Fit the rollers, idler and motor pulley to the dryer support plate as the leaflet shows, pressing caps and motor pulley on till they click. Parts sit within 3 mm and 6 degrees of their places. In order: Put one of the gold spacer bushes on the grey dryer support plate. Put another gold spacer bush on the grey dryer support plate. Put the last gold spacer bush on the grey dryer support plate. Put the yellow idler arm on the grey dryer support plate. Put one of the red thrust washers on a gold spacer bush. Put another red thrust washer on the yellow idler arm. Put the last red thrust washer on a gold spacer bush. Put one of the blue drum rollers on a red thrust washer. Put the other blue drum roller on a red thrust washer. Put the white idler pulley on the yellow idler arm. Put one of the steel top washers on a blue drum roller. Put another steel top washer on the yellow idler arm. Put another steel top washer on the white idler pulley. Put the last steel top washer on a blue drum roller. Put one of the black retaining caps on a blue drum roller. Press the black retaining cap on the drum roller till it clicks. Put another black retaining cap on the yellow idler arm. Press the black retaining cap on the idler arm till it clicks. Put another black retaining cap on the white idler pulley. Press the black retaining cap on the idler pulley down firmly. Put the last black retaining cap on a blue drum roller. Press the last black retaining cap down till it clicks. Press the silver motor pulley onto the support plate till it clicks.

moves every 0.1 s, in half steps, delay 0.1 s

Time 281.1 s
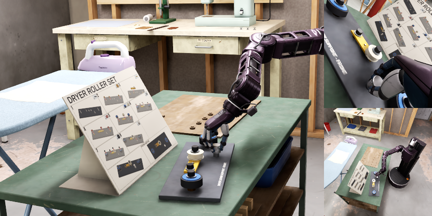C516 R533643639496600502401497485013t513524604i521549606m505551605r492536547l482535543e579580703

R502520500t501517495
R502522500
hold
hold
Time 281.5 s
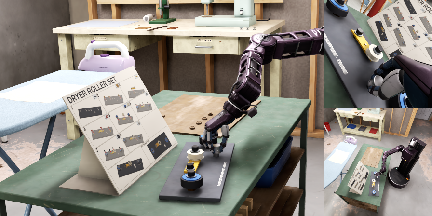C516 R533644638496600501401496485013t513524604i521549606m505551604r492536547l482535543e579581703

R502512502
R502504502
R502500502
R502496502
hold
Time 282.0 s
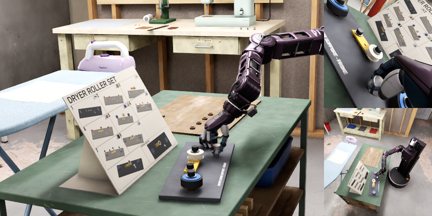C516 R533644638496600502401497485013t513524604i521549606m505551604r492536547l482535543e579580703

R502496500
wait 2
Rt500509498i499495499m500497499
Rt500501500i500500501m500499500
Rt500498500i500502500m500502500
Rt500496500i500504499m500504500
Rt500490500i500513499m500511500r500500501l500500501
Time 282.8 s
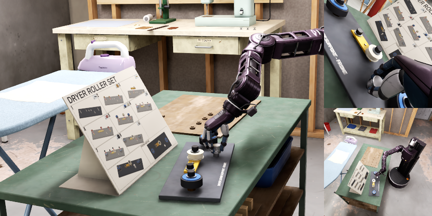C516 R533643638497600502401497485016t514523605i521551607m505552605r492536547l482535543e579580703

Rt499482499i499523498m500518500r500500503l501498502
Rt499488499i499518499m500515500r500499504l500499504
Ri499509499r500498506l500499503
Rt500499500m501503500
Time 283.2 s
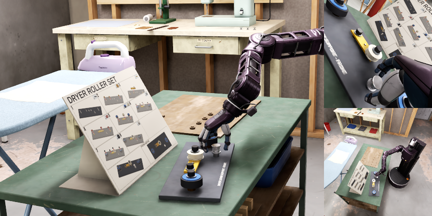C516 R533643639497600502401497485050t513508604i520571605m505569605r492536550l482533546e579580703

Rl500500501
R504490500r500500502l500500501
R504472498t500501500l500500501
R506450496r500500501l500500501e500468500
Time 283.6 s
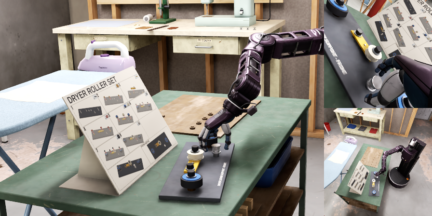C516 R534642639497600502401497485051t513507604i520571605m506571605r492534555l482533547e579580704

R510432493l500500501e502458498
R515424489500500498500l500500501e504456498
R517424487498500494500l500500501e506460502
R515434489496500494500l501500502e504468500
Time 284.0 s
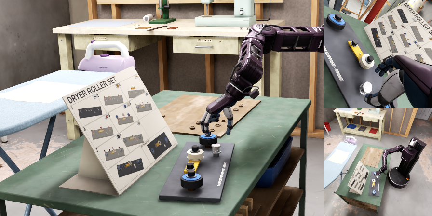C516 R535628637498600501401498485050t513508604i520571605m506571605r492534555l482533548e579572704

R513450491e504476498
R508468494
R504484496
hold
